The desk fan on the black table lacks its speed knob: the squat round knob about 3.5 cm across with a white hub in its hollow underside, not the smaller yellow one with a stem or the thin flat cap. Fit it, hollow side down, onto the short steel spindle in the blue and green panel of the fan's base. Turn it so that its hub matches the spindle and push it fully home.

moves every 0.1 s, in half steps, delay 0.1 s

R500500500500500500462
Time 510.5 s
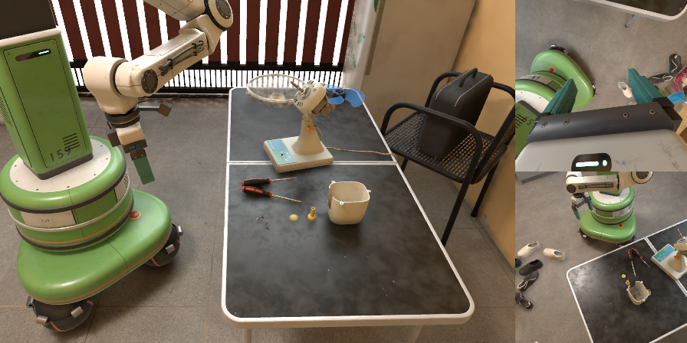C537 R438640438515599504540497408094e471571507

R518510485495502497500
R545524461486506491500e490502508
R570532444479512485500e462512524
R585534439478514481500e439522534
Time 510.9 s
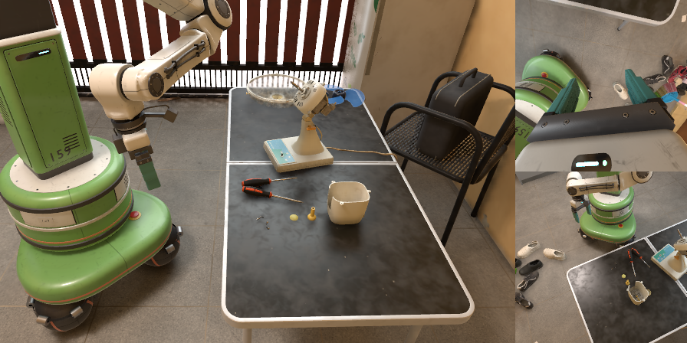C537 R444643432519598496537490408079e471571507

R594532443477514476500e432526532
R600526446477516474500e431528526
R604520453480518471500e447522517
R609514458482518469500e461516510
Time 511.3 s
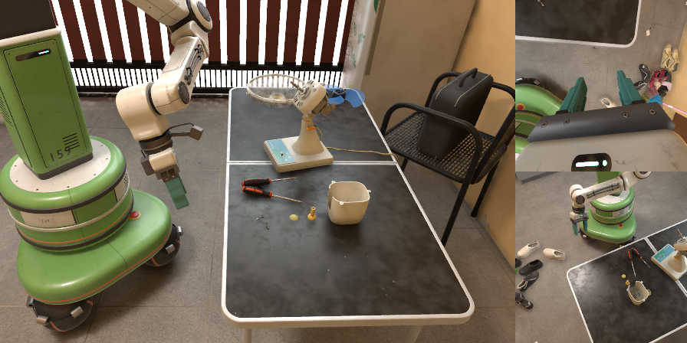C537 R464650420533592478523470408056e458577514

R609510469485520468500e487502505
R608506475486520468500e503494503
R604502482489520467500e495500503
R601498487491520467500e497500503
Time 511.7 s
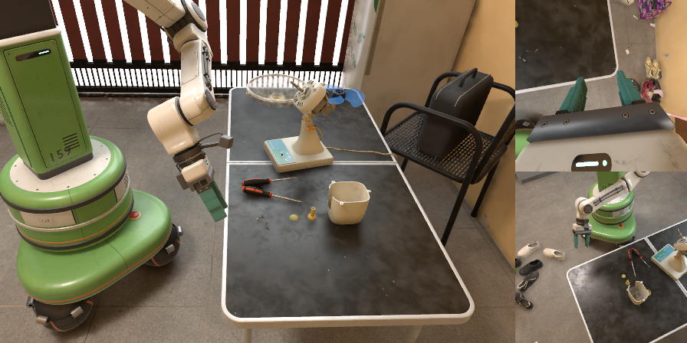C537 R490652413551577462498457410056e454578514

R599496497493522466500
R598494503495522466500
R590492508497522467500
R587490513499522467500
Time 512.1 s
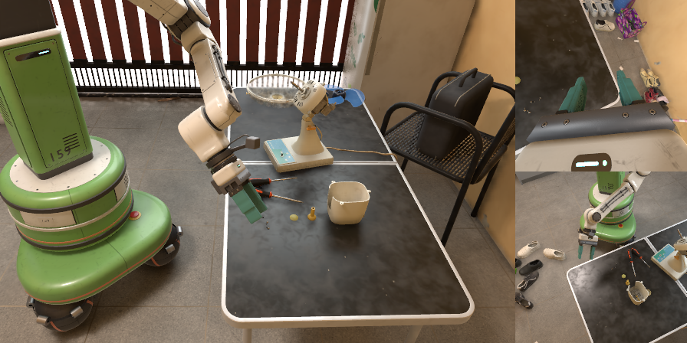C537 R508651413560564452477456413056e456576515

R584490520501522467500
R580492528503522468500
R575492533503524470500
R570492538504524470500
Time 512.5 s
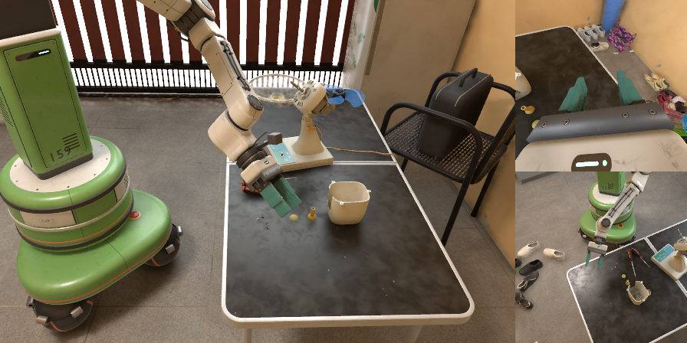C537 R526650418564550442453466419056e459573515

R563496547506526473500
R560498554508528475500
R557500566507530479500
R551502575508532483500
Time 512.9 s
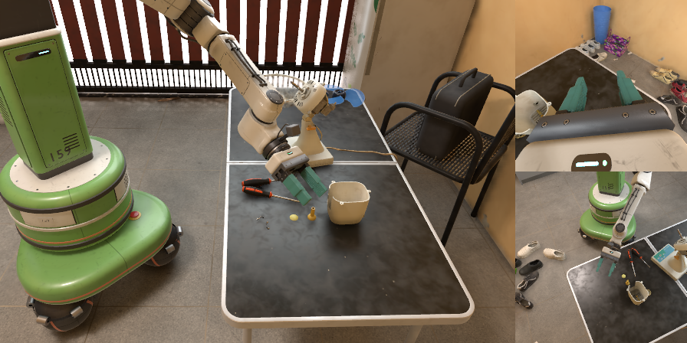C537 R542649430559540430430483431056e458573517

R548500582510534490500
R547496586511536498500
R549486583513536505500e551472484
R553472575518534510500e558468478
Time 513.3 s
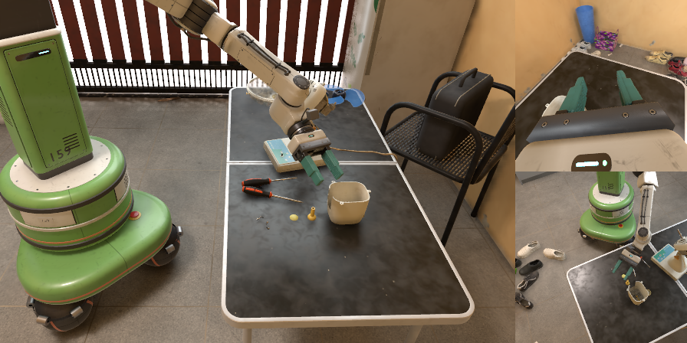C537 R551649446543543421415490448056e461571516

R557460566522530511500e559468472
R560452562527526506500e557466472
R557448558530524503500e553466473
R553446559531522499500e549468472
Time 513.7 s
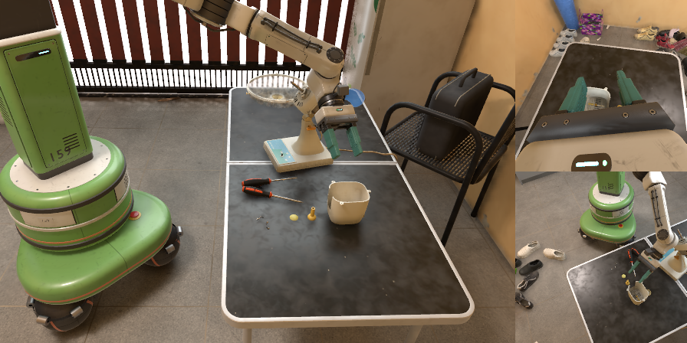C537 R563640461523559423406492466056e473564510

R542450558531522499500e543468473
R533452563533522497500e536474475
R521456562531522499500e528482475
R507462561528522502500e524486477
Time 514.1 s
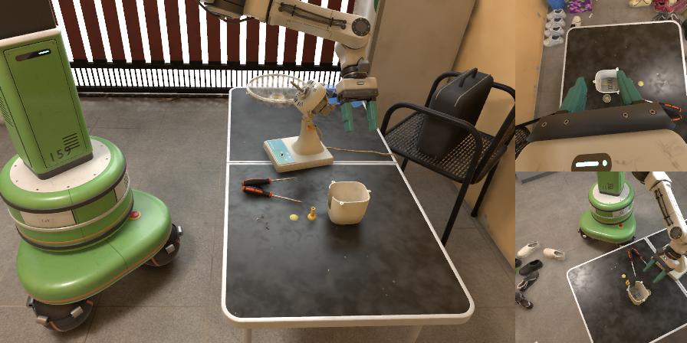C537 R572629474512576436402499481056e483558505

R498476545520516502500e516494485
R498490520
hold
R500500498
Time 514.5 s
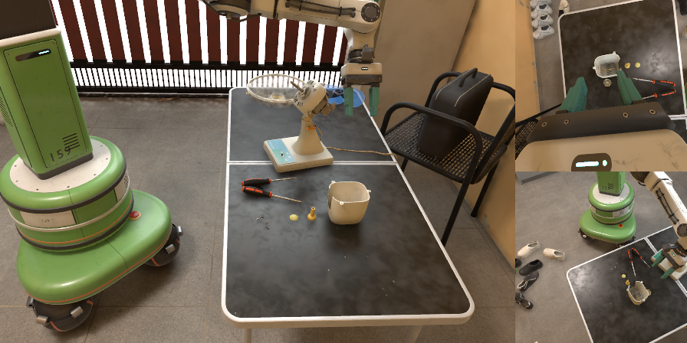C537 R572625482506583444401500490056e486556501

hold
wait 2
R502498498
hold
hold
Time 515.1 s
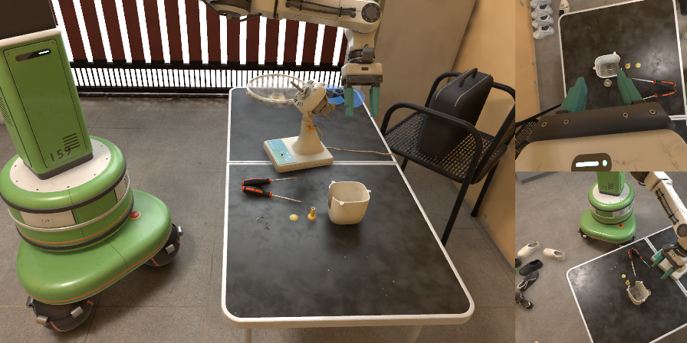C537 R572625481506583444401500490056e486556501

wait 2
R500504500
R500514500e500516500
R498524500e498530502
R498532502e498536502
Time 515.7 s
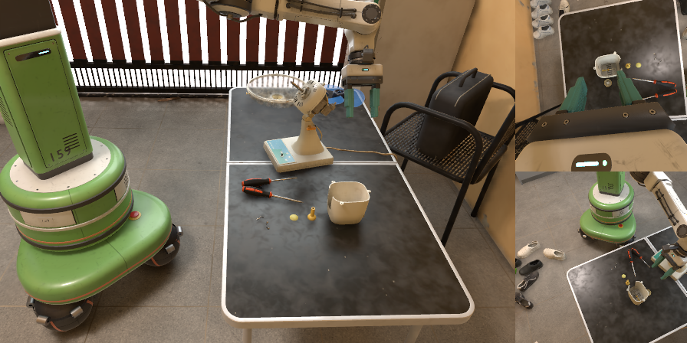C537 R572626481506583444401500490056e486557501

R500538500e503536497
R500548498e506540493
R500544500e503540497
R500540502e500540500
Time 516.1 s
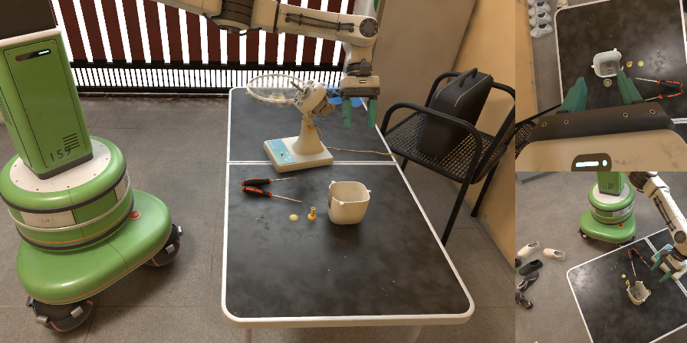C537 R572635481506583444401500490056e487565500

R500540500e500540500
R500538500e500540502
R500538500e500540502
R500540500e500542500
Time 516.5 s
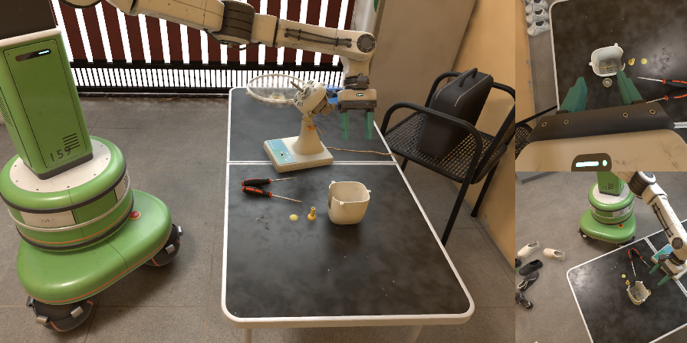C537 R572644481506583444401500490056e487574500

R500542500e500542498
R500540500e500540500
R500540500e500540500
R500540500e500542502
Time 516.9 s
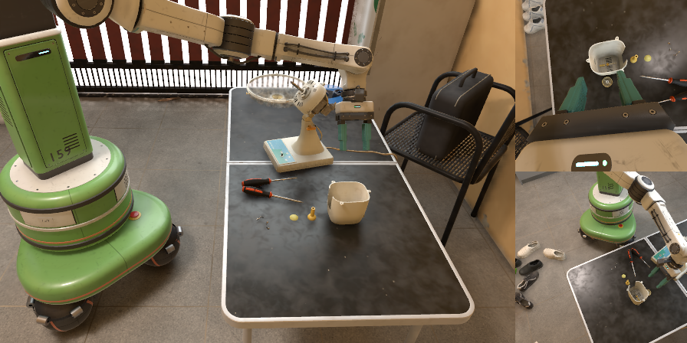C537 R572653481506583444401500490056e487583500

R498542500e500544502
R500538500e500542502
R500538500e500542500
R500540500e500540500
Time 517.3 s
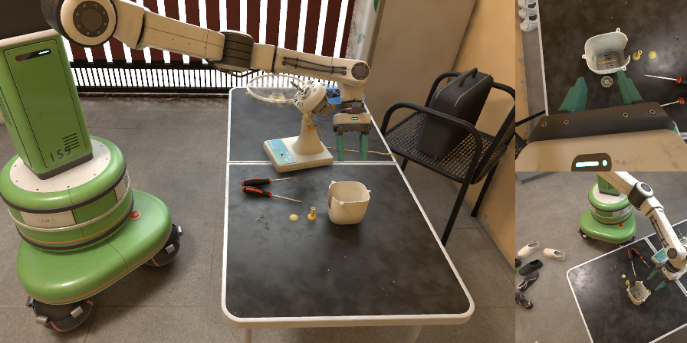C537 R572662481506583444401500490056e487592500

R500542500e500540500
R500542500e500542500
R500542500e500542500
R500540500e500542500
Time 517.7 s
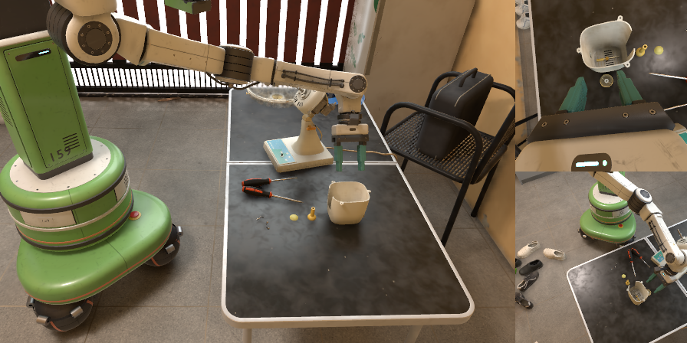C537 R572671481506583444401500490056e487601500

R500540500e500542500
R500540500e500542500
R500536500e497542503
R500528500e496540507
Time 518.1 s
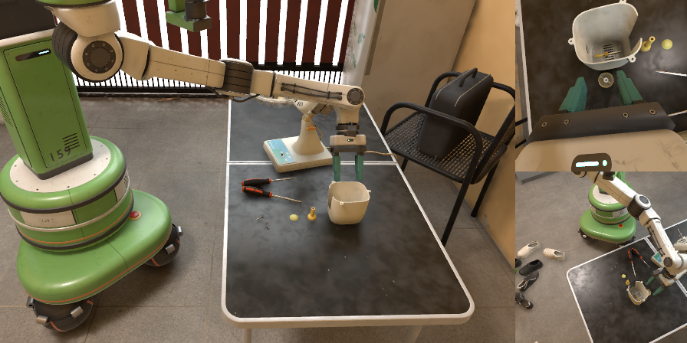C537 R572680481506583444401500490056e487610500

R500520502e497528505
Re500514502
hold
hold
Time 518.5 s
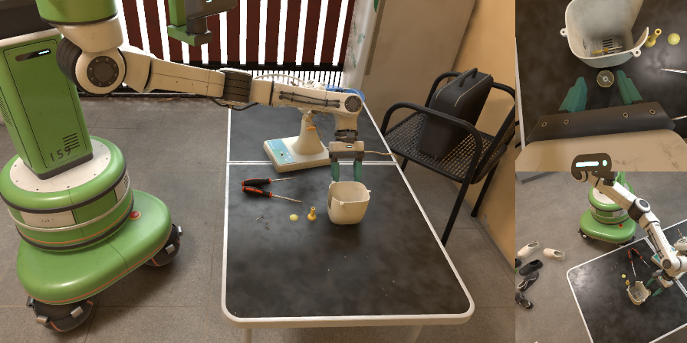C537 R572684482506583444401500490056e486616501

R498506498500500500491
R497522495
R493536492500502500500e503524478
R493540492e504526474
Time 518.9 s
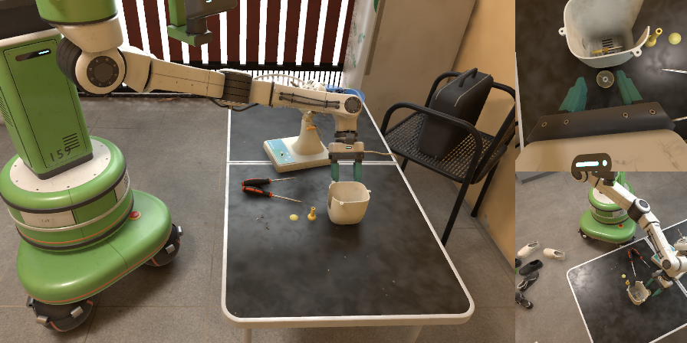C537 R572686481506583444401500490056e486617500

R495538493
R497528493
R497522495
hold
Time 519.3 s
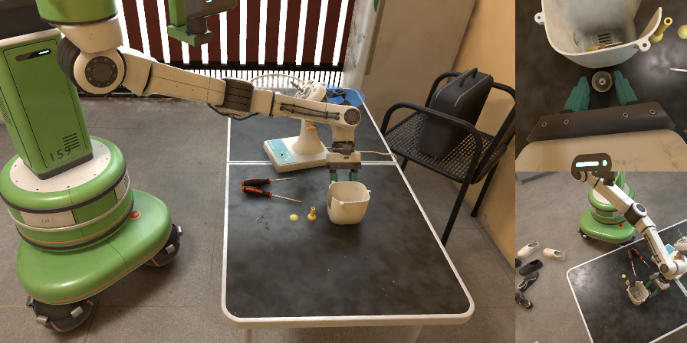C537 R571694480505583444400500491047e487621496

R498504500
hold
R500500500502500500483
hold
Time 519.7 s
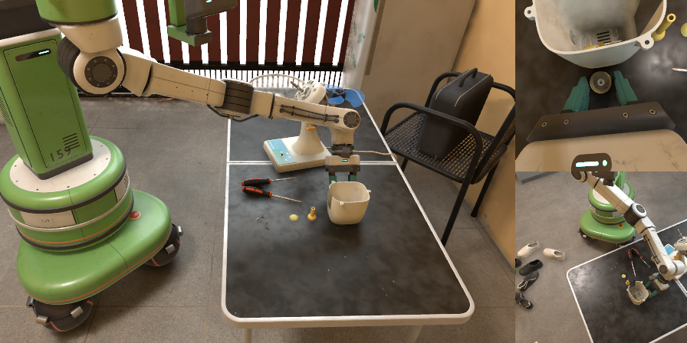C537 R571696479505583444400500491047e487621495

R500498500500500500500
hold
R500500500
hold
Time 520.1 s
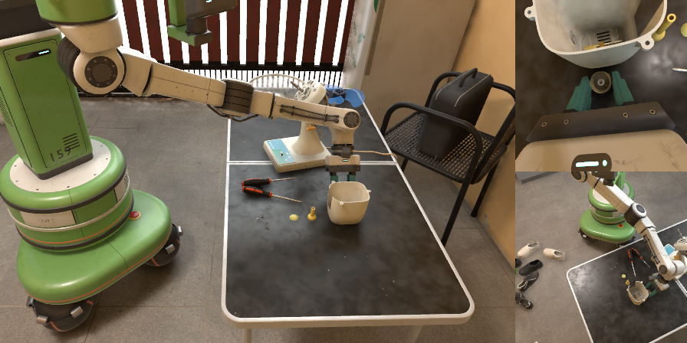C537 R571695479505583444400500491035e487621495

R500500500500500500493
hold
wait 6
R489486506503494505500e474516525
R473470512506488510500e451530547
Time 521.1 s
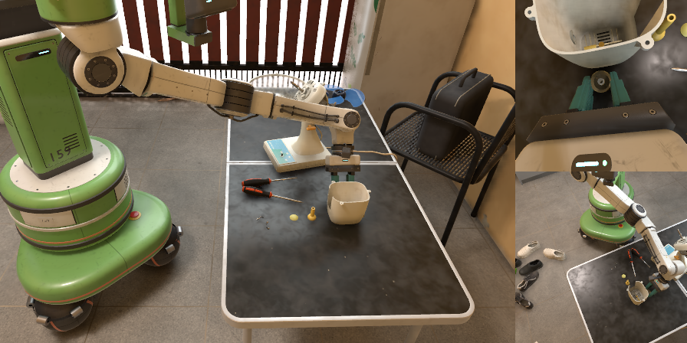C537 R570695479505583445400499490034e487621495

R452464512509482514500e432546551
R437466507513476517500e425552545
R431472499514474519500e432542538
R432478491513474523500e447530525
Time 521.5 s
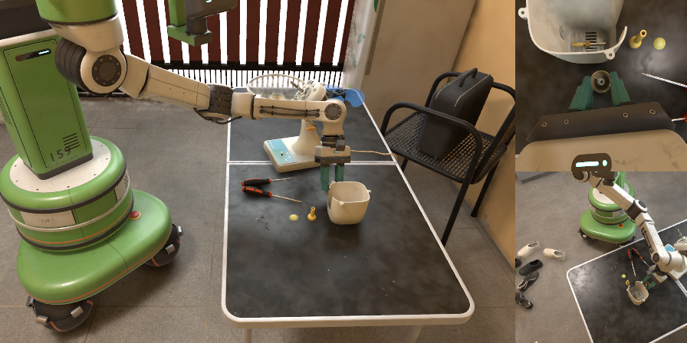C537 R558687482503588454405489472034e470632507

R436482482513474525500e462522514
R442484475515476526500e474518507
R450486468515476526500e485508505
R455488463513474525500e494498507
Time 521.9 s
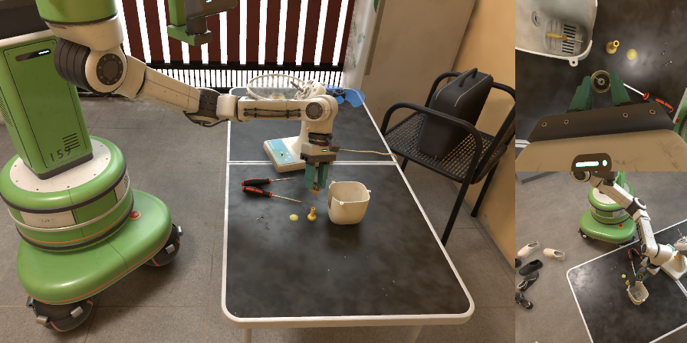C537 R547684478496592462413478455034e464636510

R461486461513474525500e502496500
R465486455513476525500e510500490
R470488450510476527500e518502483
R475490447510474527500e523500480
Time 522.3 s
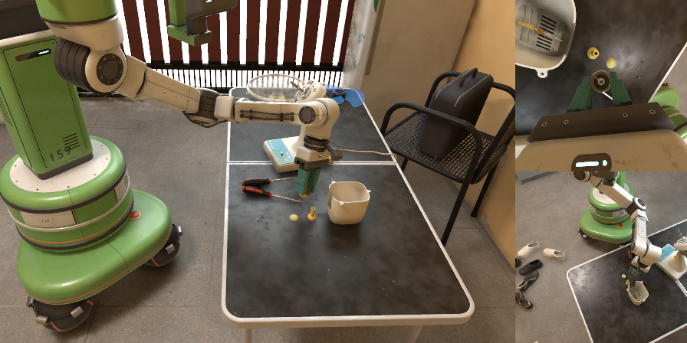C537 R538681469485594469429469437034e464636509

R479490446513474525500e528498475
R482490443513476525500
R483490439510476527500e537480480
R485492435510476527500e541474482
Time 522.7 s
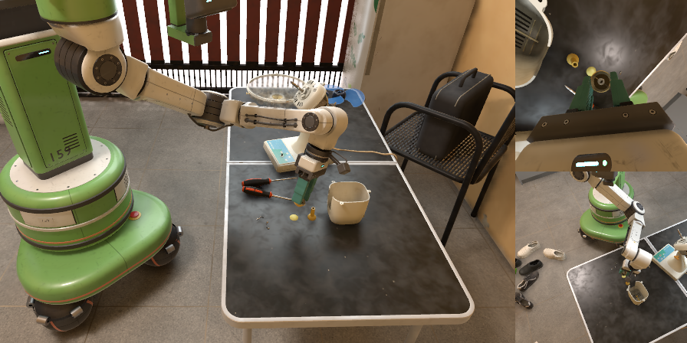C537 R534679455471592474451462421034e472634503

R490494434511476525500e539484472
R490496432511476525500e538494459
R491496430510474527500e537496455
R491498428510474527500e535496452
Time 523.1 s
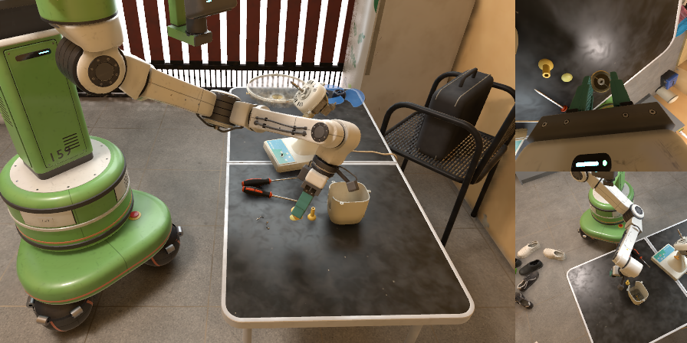C537 R531678440458587475475462411034e480631496

R493502429511476525500e532498450
R493504429511476525500e530498447
R489508428510474527500e526500446
R489510428510474527500e524502446
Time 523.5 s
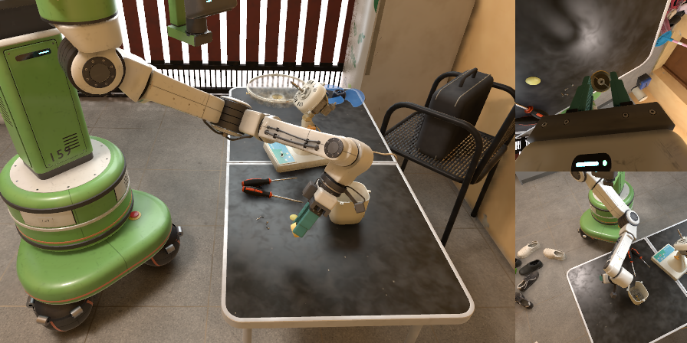C537 R530679427447581473496466406034e486631487

R487514428511476525500e520504447
R486516431511476525500e515504448
R485520435511476525500e511506449
R482526441511476525500e508508453
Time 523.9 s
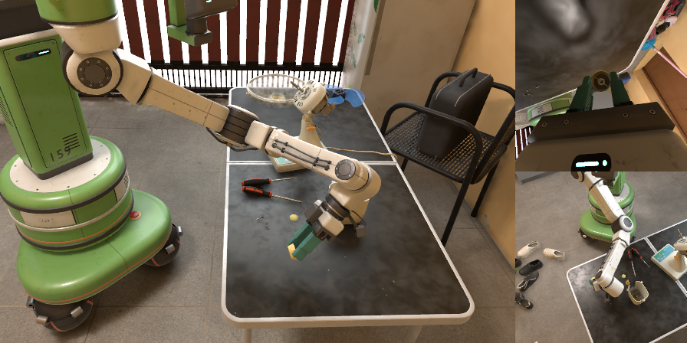C537 R527683410436570468522477405034e491632473

R481530447513476525500e503510458
R481530455513476525500e499512459
R485530468511478523500
R488526479510480519500
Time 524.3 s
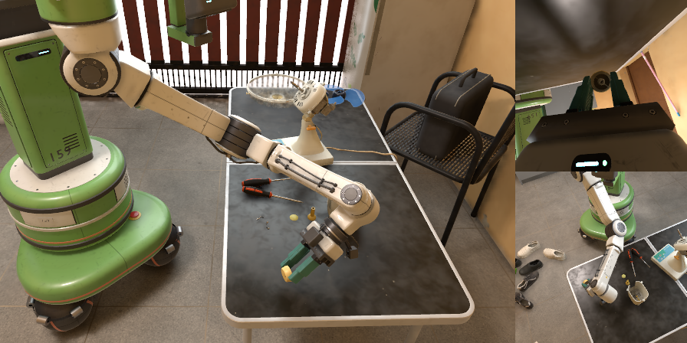C537 R523689400430561463541492409034e491634464

R494520489509484514500
R497514495506488511500
R498508498503494507500
hold
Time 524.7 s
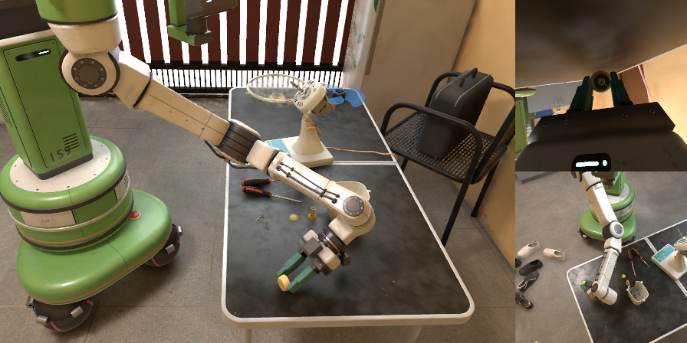C537 R522693398428556459550500413034e491634461

hold
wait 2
R500502502
R500506502500500500513
R500506500
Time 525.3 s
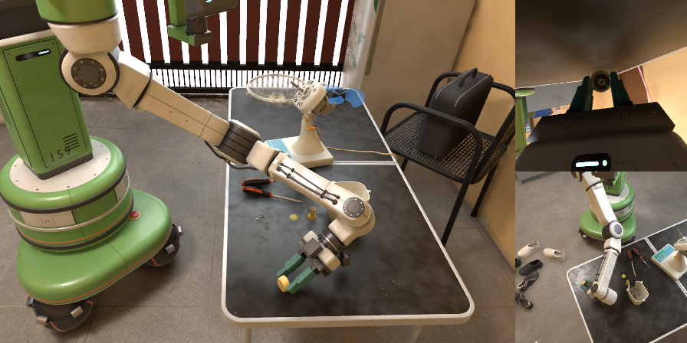C537 R522693398428557459549500413034e491634461

hold
hold
hold
hold
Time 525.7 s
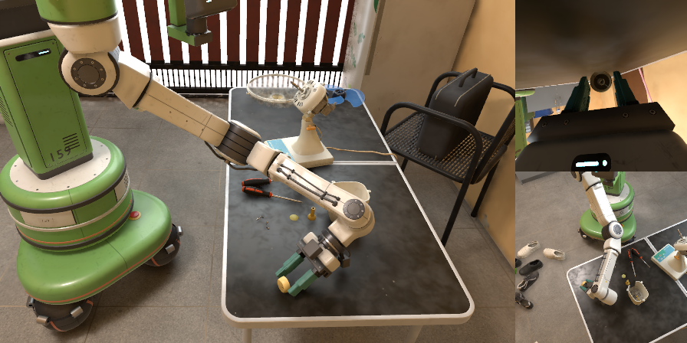C537 R522694398428556459549500413047e491634460

R500498500500500498500
R500498500507500485500
R498498500516500473500
R498498500519500467500e480516545
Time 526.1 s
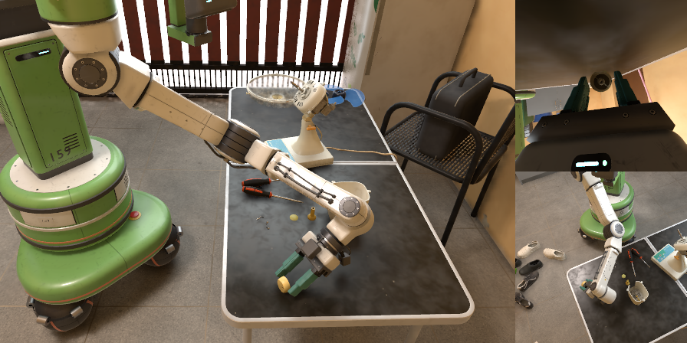C537 R522694399433563462549500413047e491635463

R498498500517500467500
R498498500517500467500
R498498500519500467500
R500500500519500467500e490506518
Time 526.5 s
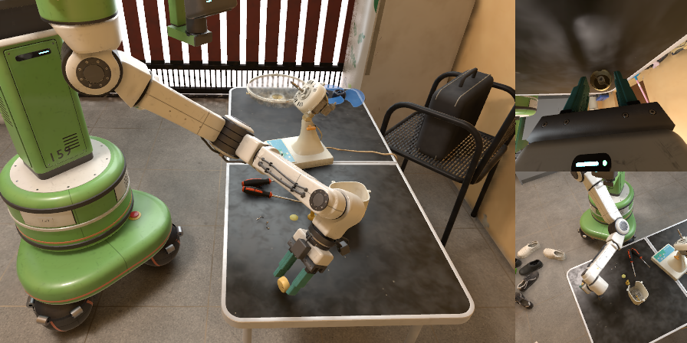C537 R521693398453584473549500413047e486637473

R500500500517500467500
R498500498517500467500
R498498498519500467500
R498498500519500467500e495504503
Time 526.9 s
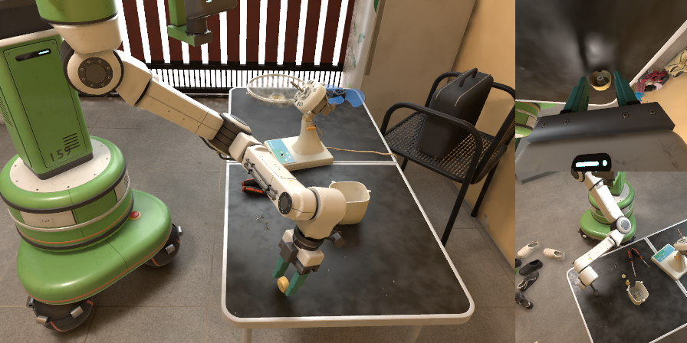C537 R521693398476596486549500413047e485638476

R498500500519500467500
R498500500519500467500
R498500500517500467500
R498500500517500467500
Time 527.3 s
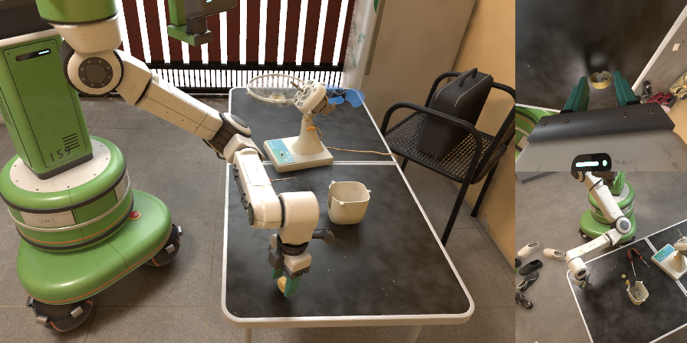C537 R521693398497600498550500413047e484639476

R498502500519500467500
R500502500519500467500
R498500500519500467500e502504480
R498500500519500467500
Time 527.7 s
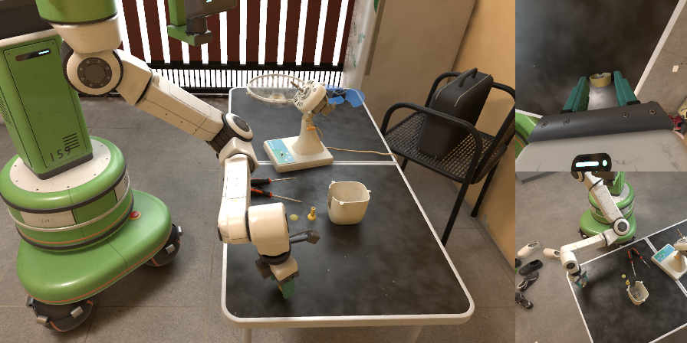C537 R521694398525596514550500413047e486638473

R498502500519500467500
R500502500519500467500
R500502500519500467500
R500502500519500467500e516490467
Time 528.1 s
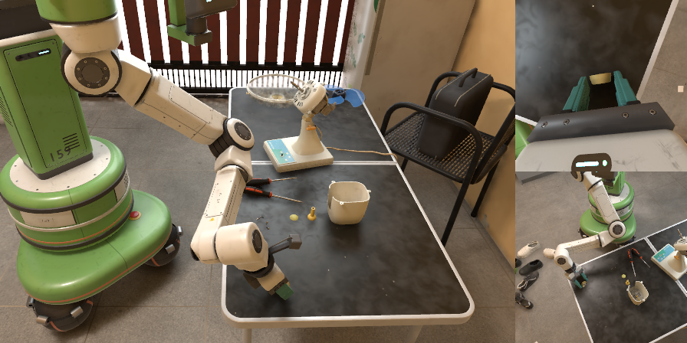C537 R521694398544586525550500413047e486639468

R500502500517500469500e524480464
R500500500514500472500
R500500500513500478500
hold
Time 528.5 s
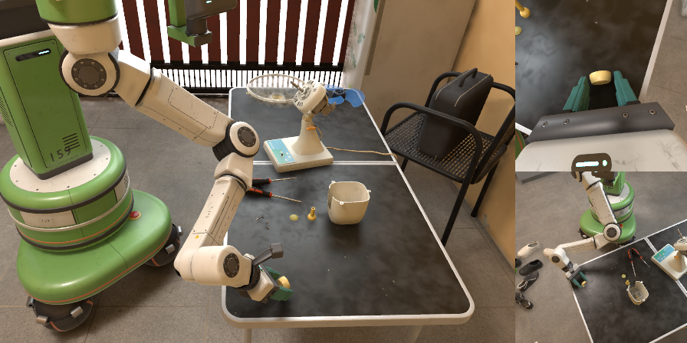C537 R521694398563570535549500413047e490636460

R500500500503500497500
hold
hold
R500500500500500500473
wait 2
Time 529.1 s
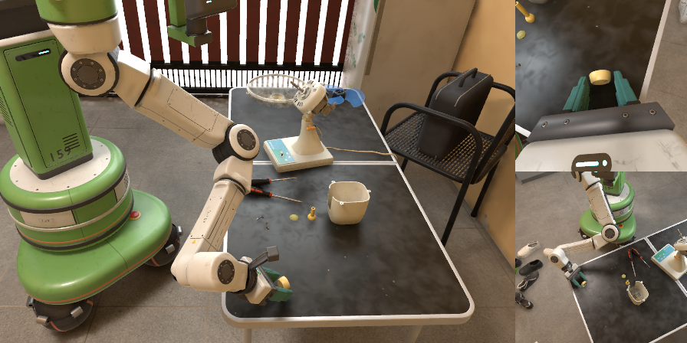C537 R521695398564568536550500413047e490637459

hold
hold
hold
hold
